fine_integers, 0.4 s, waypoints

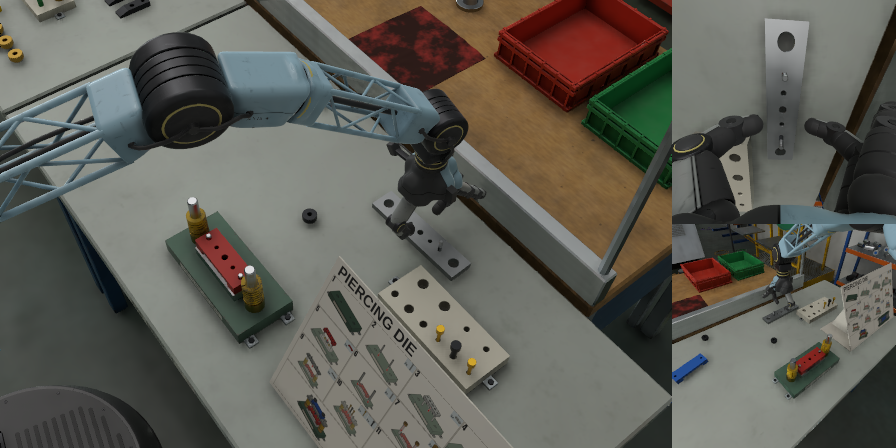R 938 -77 905, 2 0 -100, 97 24 2, 53, tips 0 -39 162, 30 122 159, 0 37 165, -30 125 157. Base. Camera 389 -820 2118, 26 54 -80, 90 -43 0
93837,-7657,90464,19311,24606,252,5260,0,-3894,16236,3035,12207,15938,0,3696,16456,-3034,12476,15698,0,0,0

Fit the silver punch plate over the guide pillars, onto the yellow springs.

93712,-7585,85395,19312,24609,250,5396,0,-3971,16326,3034,12559,15595,0,3715,16430,-3034,12471,15716,-1,0,0
